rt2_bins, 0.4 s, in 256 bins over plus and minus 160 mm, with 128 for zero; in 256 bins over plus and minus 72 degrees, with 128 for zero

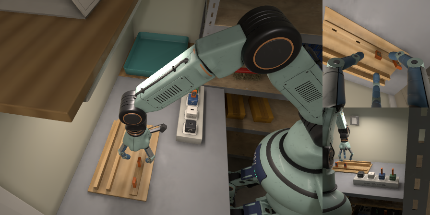R 526 85 911, 0 -1 -100, 1 100 -1, 66, tips 0 -41 147, 36 21 147, -36 21 147. Base. Camera 398 439 1597, 9 -64 -76, -99 -17 2

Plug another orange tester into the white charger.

0 128 129 120 128 128 129 135 128 128 128 128 128 128 128 128 128 128 128 128
